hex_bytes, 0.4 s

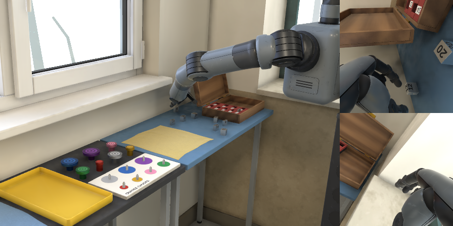R 643 354 2049, 0 100 0, -74 0 67, 96, tips 17 -13 122, 29 106 123, 6 107 125, -18 107 121. L 43 564 1949, -49 76 42, -49 16 -86, 20, tips 16 -21 124, 26 -72 125, 6 -44 75, -13 -40 66. Base. Camera 618, 1 30 95, 100 -3 0

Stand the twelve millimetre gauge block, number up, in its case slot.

80080080080080080000080080080080080080080080080080080080088172191C800800800CC57FF7F0800800800800800800800800800800800800800
